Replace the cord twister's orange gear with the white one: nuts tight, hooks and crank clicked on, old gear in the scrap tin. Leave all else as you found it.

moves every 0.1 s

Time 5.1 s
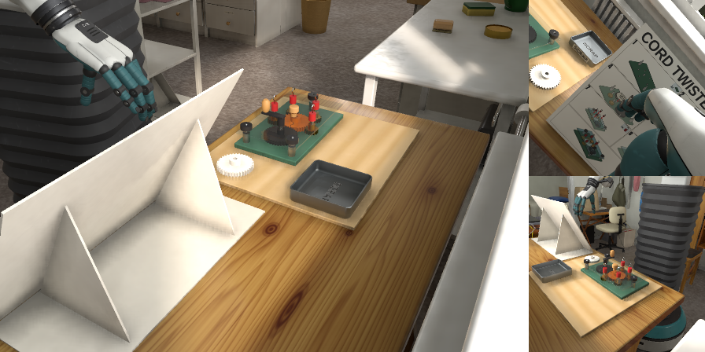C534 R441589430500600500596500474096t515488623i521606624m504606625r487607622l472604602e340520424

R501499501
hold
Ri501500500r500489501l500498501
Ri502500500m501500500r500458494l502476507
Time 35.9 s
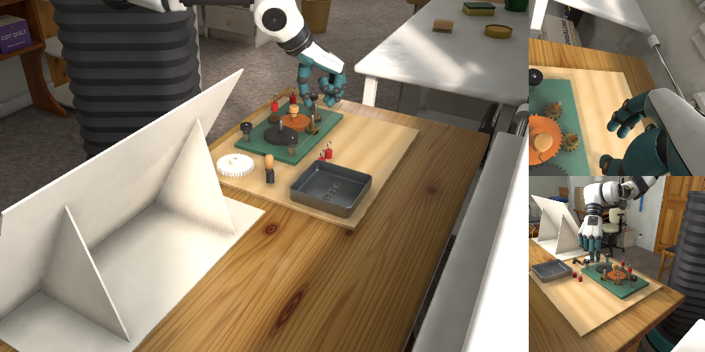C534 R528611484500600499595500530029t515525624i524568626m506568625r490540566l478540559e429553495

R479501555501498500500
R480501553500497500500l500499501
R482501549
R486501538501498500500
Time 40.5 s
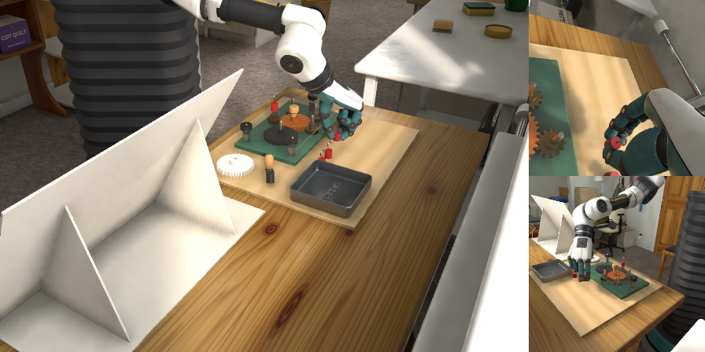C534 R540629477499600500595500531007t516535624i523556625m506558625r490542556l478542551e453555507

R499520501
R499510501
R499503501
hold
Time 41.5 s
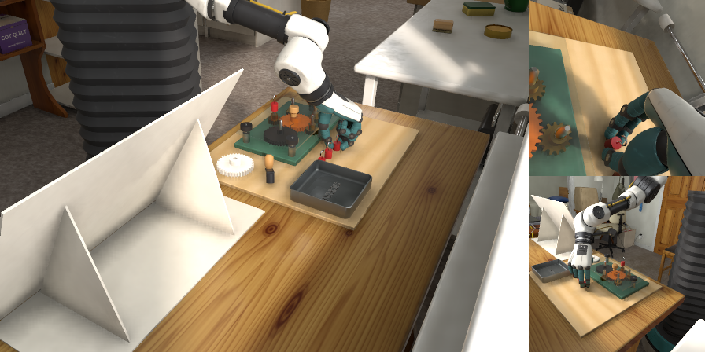C534 R540634476500600500595500531011t516533624i523558625m506560625r490542556l478542551e458553510

R498497502t500490500i500512500m500511500r500499504l500499503
R498485502t499489500i500513500m500509500
R498471502t499490500i500508500m500505500r500499507l501498506
R498457501t499499500i500501500l500499503
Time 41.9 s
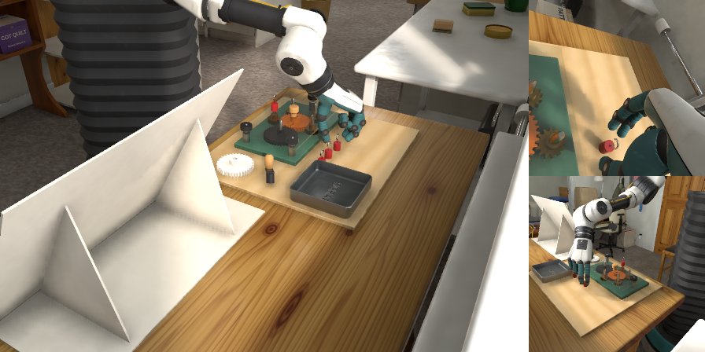C534 R540627477500600500595501531033t515522624i523570625m506569625r490540562l479540556e453555508

R496452502t500502500m500499500r500500504
R489455508500499500500t500503500i500498500r500500502l500500502
R479465516r500500502
R468480525501498500500
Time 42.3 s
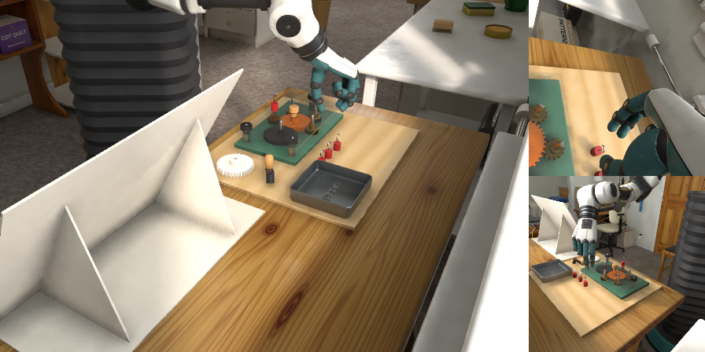C534 R534611480500600499595501531029t515525624i523568625m506568625r490540565l478539558e440554499

R461493531l501500502
R457500534501499500500
R457501534
R459501533500499500500
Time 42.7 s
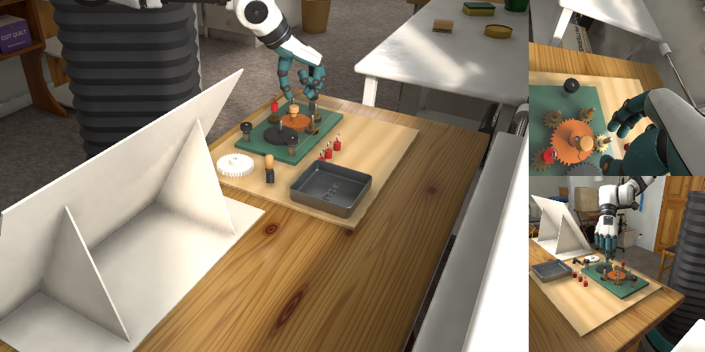C534 R517611493500600499595500533029t515525624i523568625m506568625r490540566l479539560e419550491

R462501531
R471501524501499501500
R480501516501499501500
R492500508
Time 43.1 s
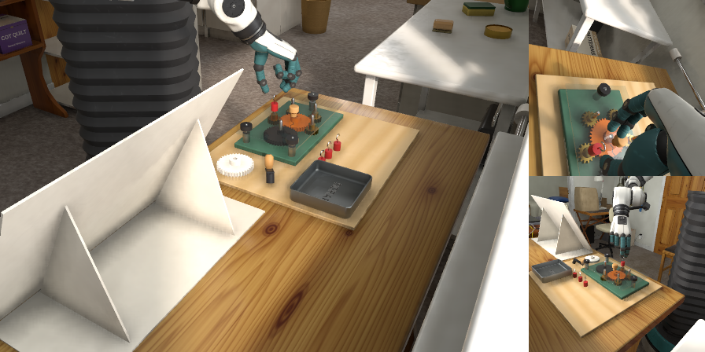C534 R507612502500600500594500534029t515525624i523568625m506568625r490540566l479539560e408543487

R497499503
hold
hold
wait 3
R501499501
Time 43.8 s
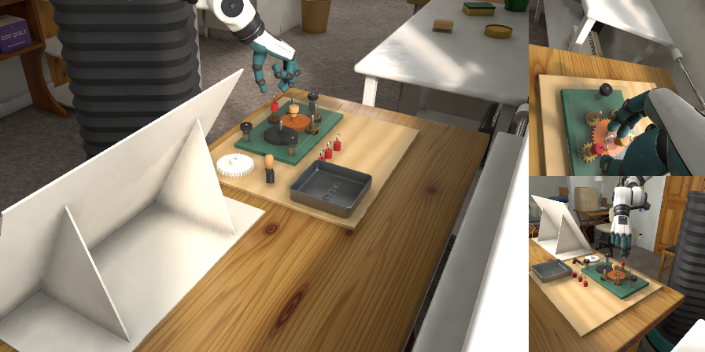C534 R506612502500600500594500534029t515525624i523568625m506568625r490540566l479539560e407542486

hold
hold
hold
R501512501
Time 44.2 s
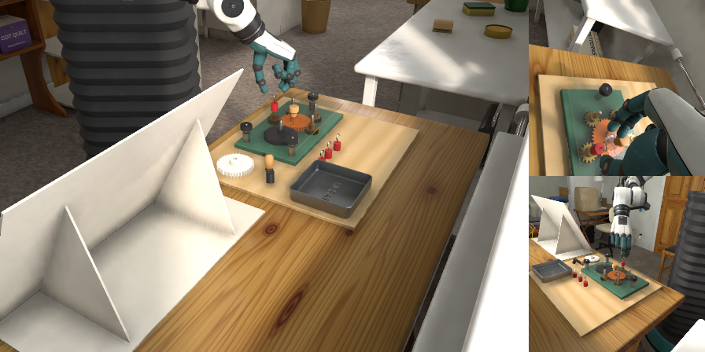C534 R507612502500600500594500534029t515525624i523568625m506568625r490540566l479539560e407543486

R501524501
R500527502
R500520501
R500511501
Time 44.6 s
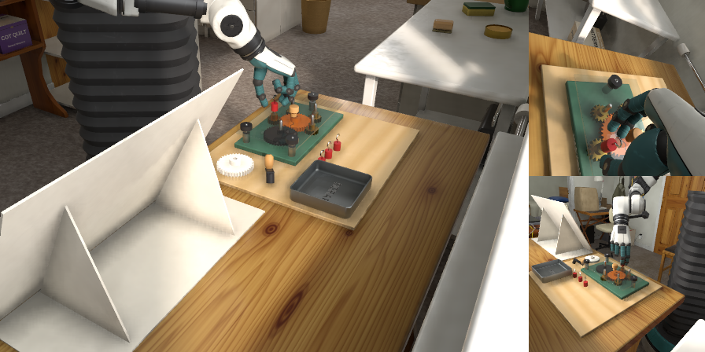C534 R507621502500600500594500534029t515525624i523568625m506568625r490540566l479539560e407553494

hold
hold
hold
Rt500511500i500489500m500489500
hold
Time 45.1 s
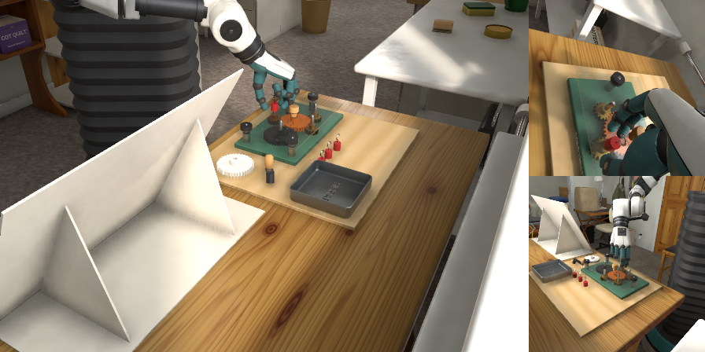C534 R507622502500600500594500534024t515527624i524566625m506566625r490540566l479539560e407554495

Rt500503500i500498500m500499500
Rt500505499i500498499m500498499r500500499l500500499
Rt501513496i499494498m499494497r500500497l500500497
Rt502520493i498490497m499489496
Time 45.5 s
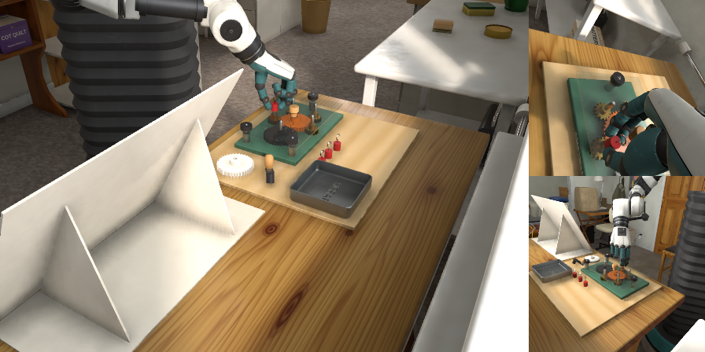C534 R507622502500600500594500534009t515535624i524559625m506560625r490540565l479539558e407554495

Rt502517494r500500497l501500497
Ri499492497r500500497l501501498
R501495501t500515494r500500497l501501498
R501489501r500500497l500500498
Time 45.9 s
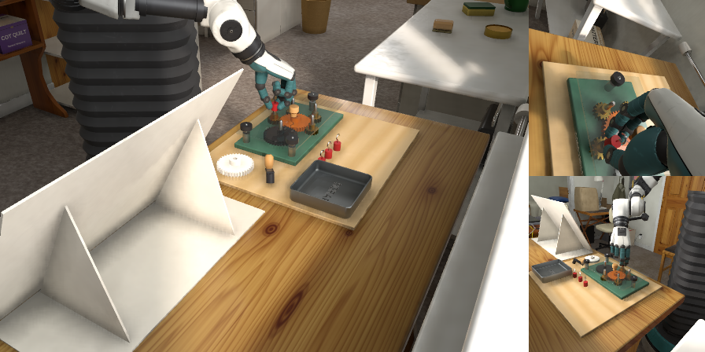C534 R507622502500600500594500534007t516537623i524558625m506558624r490540561l479540555e407553495

R502482501r500500497l500500498
R503476500
R513480495500501500500r500501498l500501498
R530488487
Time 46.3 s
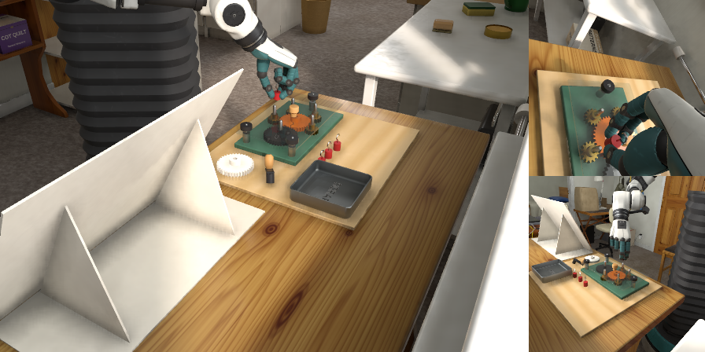C534 R509615501500600500594500534006t516537623i524558624m506559625r491540558l479540553e409548490

R544495481500502500500
R550498480r499501499l500501499
R550498480500501500500
R550498479
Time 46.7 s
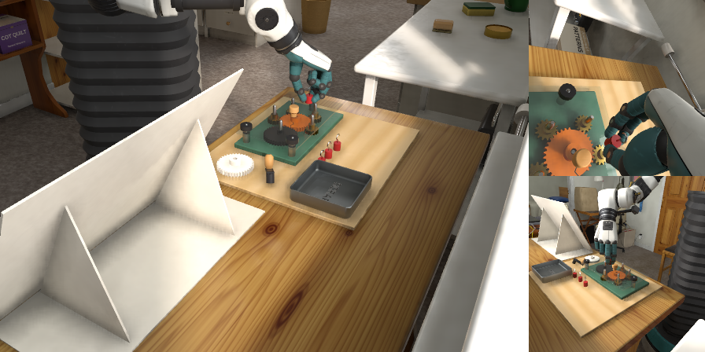C534 R527614493500600500595500532006t516537623i524558624m506559625r490542557l478542551e427557499

R546501480499501500500t499514495r500501499
R540507483
R527517489499501499500
R513526495
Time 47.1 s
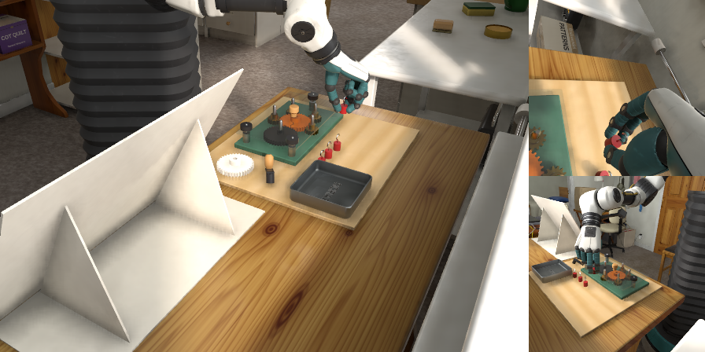C534 R544617486500600501595500531006t515537623i524557624m506559625r490542556l478542551e450557508

R502532499
R498532500
R498528501
R499520501
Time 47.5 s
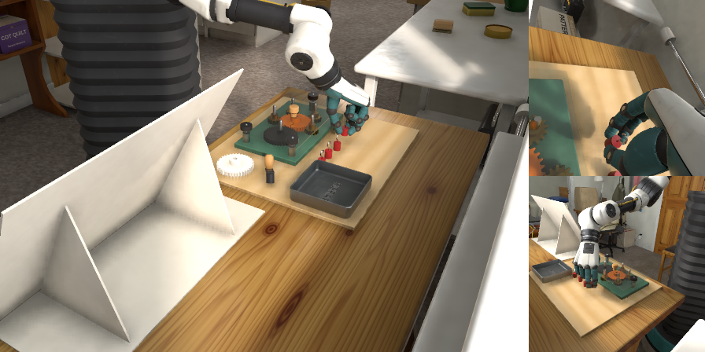C534 R545630485500600500595500531006t515537623i524557624m506559625r490542556l478542551e456557513

R499511501
hold
hold
hold
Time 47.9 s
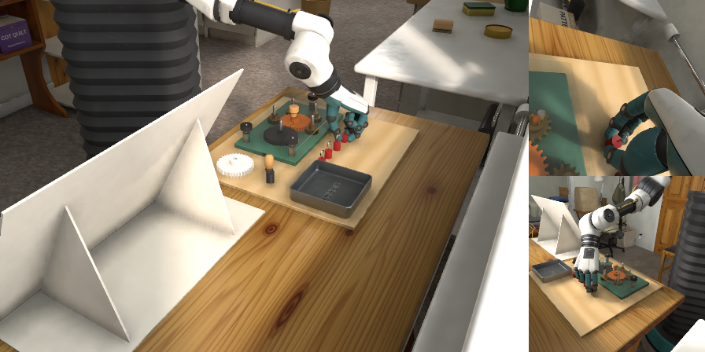C534 R545634485500600500595500531006t515537623i524557624m506558624r490542556l478542551e459556514

hold
Rt500508497i499497499m500496498
Rt500501500i500499500m500499500
Rt500498500i500502500m500502500
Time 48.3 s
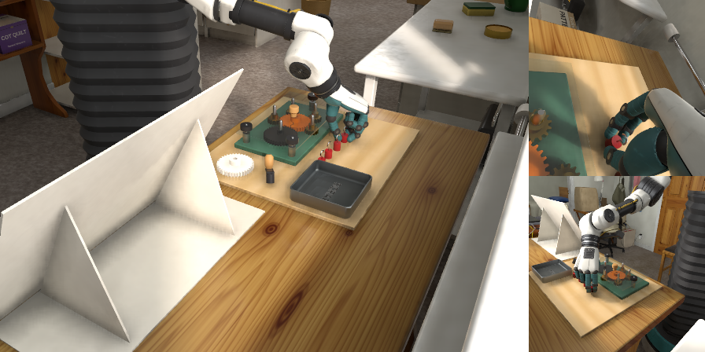C534 R545634485501600500595500531008t515535624i524557624m505559624r490542556l478542551e459556514

R499499501t500496500i500504500m500504500
Rt500489500i501512500m500511500r500499502l500499501
R499497501500501500500t500486501i500514501m500513501r500497503l500499503
R498485501t500485501i500509501m501508501r500499506l500499503
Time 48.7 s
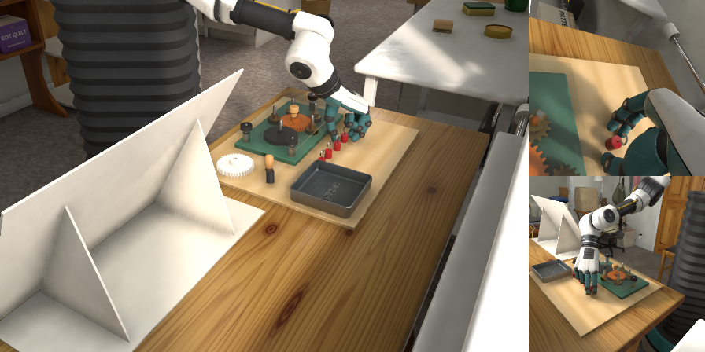C534 R545633485500600500595500530031t515525624i524570625m506571625r490540559l478541553e459556514

R498471501500503500500t500489501r500499504l501498506
R497461500500508500500t500498500r500500503
R494461500500514500500t500503500r500500502l500500503
R484470500500518500500r500500502l500500502
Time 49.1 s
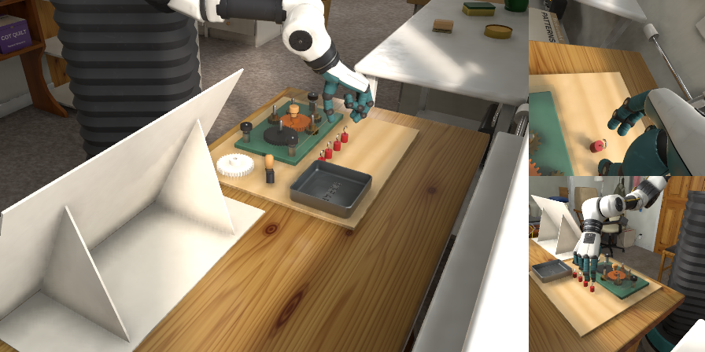C534 R543620485500600500599500517036t515521624i524571625m506572625r490540563l478539558e448559510

R473480499500519500500r500500502
R463490497500519500500r500500502
R459494496500519500500r500500502
R457497497500519500500
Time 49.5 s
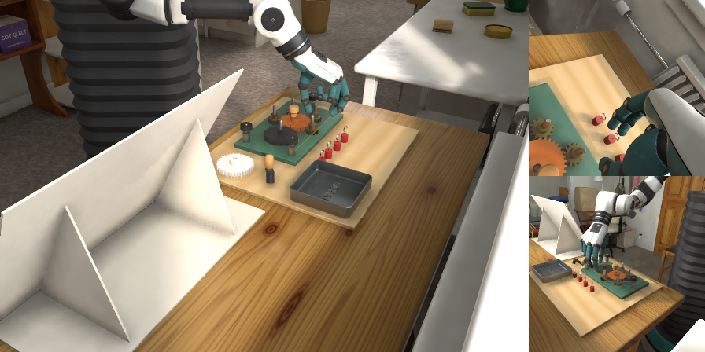C534 R529616483500600499600500490035t515522624i524571625m506572625r490540566l479539559e429561503

R457498497500518500500
R457498497501518500500
R458497496501519500500
R458497497500519501500
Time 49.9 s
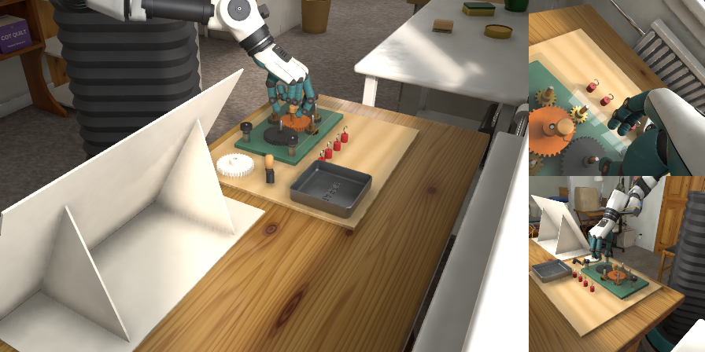C534 R512615481501600500594499465035t515522624i524571625m506572625r490540566l479539559e411554496

R458497497500519501500
R459497497500518500500
R461497496501517500500
R469498498501514500500
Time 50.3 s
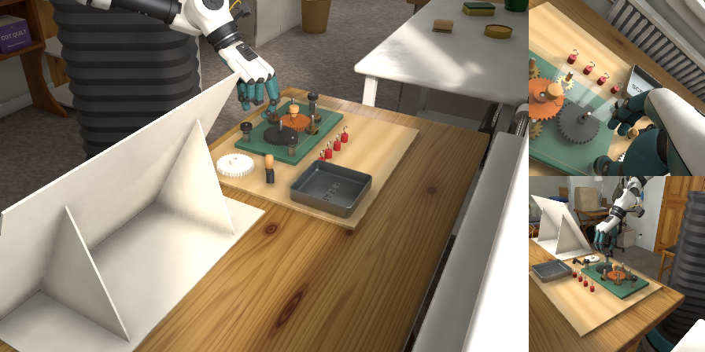C534 R495614480500600500583500444035t515522624i524571625m506572625r490540566l479539559e399541487

R478498499500513500500
R489499500500519500500
R497499500500527501500
R501499501501528501500
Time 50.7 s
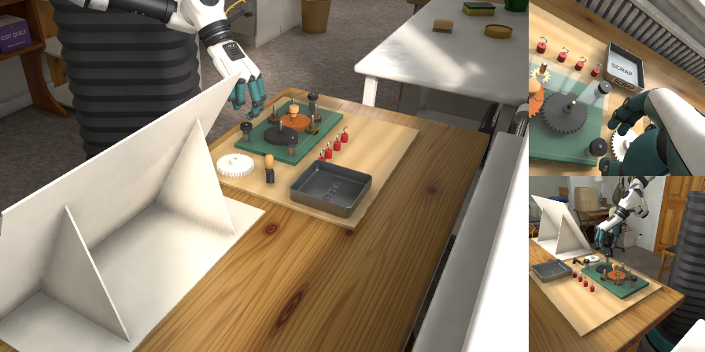C534 R491614479501600500563500422035t515522624i524571625m506572625r490540566l479539559e396543489

R502499502500522501500
R501499501500513501500
hold
hold
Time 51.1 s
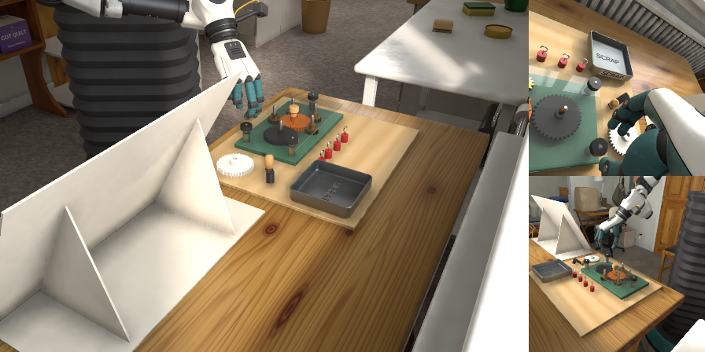C534 R491614479500600500550500413035t515522624i524571625m506572625r490540566l479539559e399552496

hold
hold
R502512501
R502524501
